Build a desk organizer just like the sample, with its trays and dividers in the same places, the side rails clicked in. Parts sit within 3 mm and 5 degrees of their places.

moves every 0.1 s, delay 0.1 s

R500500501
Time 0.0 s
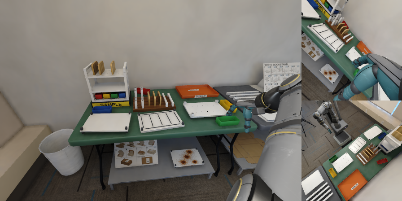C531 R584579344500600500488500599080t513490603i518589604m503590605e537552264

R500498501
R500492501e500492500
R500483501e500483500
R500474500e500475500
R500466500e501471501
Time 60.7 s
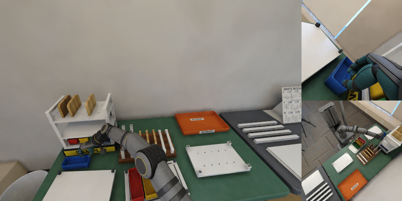C531 R409654359476597497404476489018t513524604i518555605m503554605e499596313

R501501501
R502509501
R502520502499501501500
R503528502
R502531502
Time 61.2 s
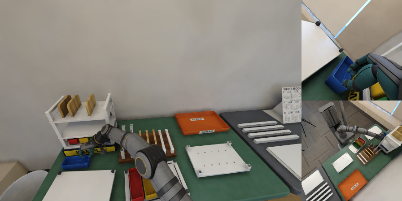C531 R409656359476597498404476489018t513524604i518555605m503554605e499597313

R502527501
R501522500
R501514500
hold
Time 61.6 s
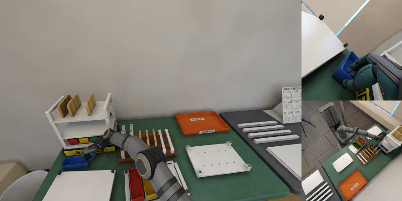C531 R409665360475597497404475490018t513524604i518555605m503554605e499601314

hold
Rt500502500i500498500m500497500
Rt500504500i500496500m500495500
Rt500504500i500496500m500495500
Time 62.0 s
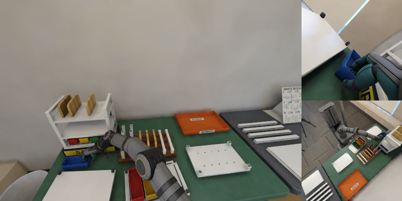C531 R409667360475597497404475490017t513524604i518554605m503554605e499602315

Rt500504500i500495500m500495500
Rt500504500i500495500m500495500
Rt500504500i500495500m500495500
Rt500504500i500495500m500494500
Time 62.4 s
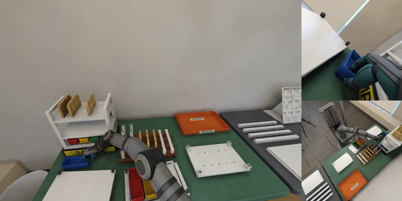C531 R409667360475597497404475490007t513529604i518549605m503548605e499602315

Rt500504500i500495500
Rt500501500m500499499
Rt501505498i499497498m501498498
Rt501511496i499495497m501496497
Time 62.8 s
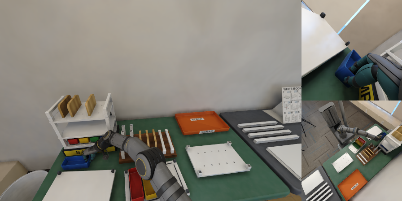C531 R409667360475597497404475490001t513531605i518545606m503544606e499602315

Rt501514494i499493496m501495497
Rt501512495m500495498
Rt501512496
hold
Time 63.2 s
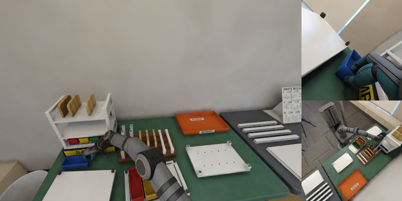C531 R409667360475597497404475490000t513533604i518544605m504544605e499602315

hold
hold
hold
R501498500
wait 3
R501489500
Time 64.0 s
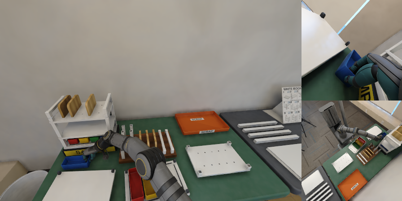C531 R409667360475597497404475490000t513533604i518544605m503544606e499602315

R501479500501501500500
R501466498501503500500
R500458496501505500500
R500456490501511500500
